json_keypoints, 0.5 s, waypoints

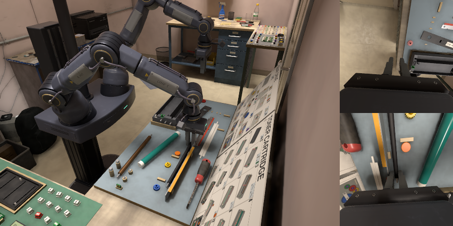R 593 -83 33, 0 0 -100, -100 -1 0, 11. L 500 344 166, 1 -1 -100, 1 -100 1, 18. Base. Camera 818 -738 636, -36 75 -55, 91 42 -2
{"right": {"points": [593.2, -83.1, 153.1, 608.6, -83.2, 33.1, 577.7, -83.3, 33.1]}, "left": {"points": [499.6, 344.3, 286.2, 500.4, 324.8, 166.3, 500.2, 362.4, 166.1]}, "base": [0.0, 0.0, 0.000]}

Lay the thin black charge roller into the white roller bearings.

{"right": {"points": [562.6, -59.3, 256.7, 565.6, -53.9, 136.1, 541.0, -65.1, 138.0]}, "left": {"points": [499.4, 344.3, 286.3, 500.3, 324.9, 166.4, 500.1, 362.4, 166.2]}, "base": [0.0, -0.1, 0.000]}
